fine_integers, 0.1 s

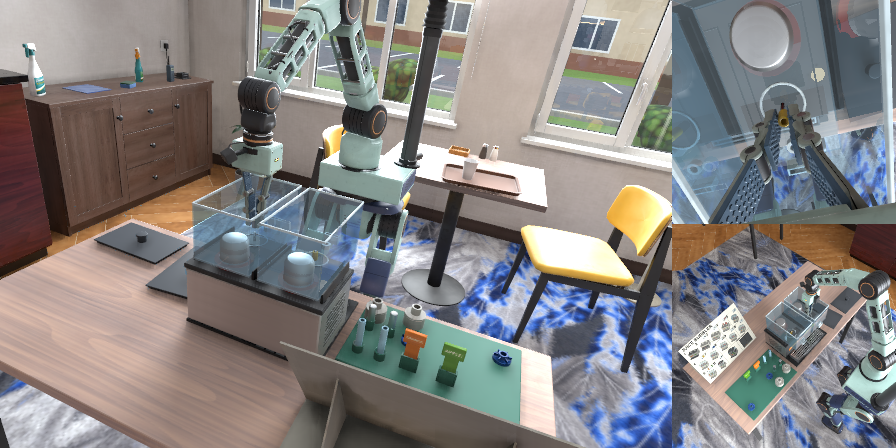R 519 -84 236, 0 0 -100, 1 -100 0, 11. Base. Camera 1327 389 691, -85 -29 -44, -37 92 11
51910,-8406,23581,31403,97,-70,1147,0,0,0

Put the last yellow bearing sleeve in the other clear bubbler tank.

51921,-8265,22981,31467,372,-159,0,13,-8,0
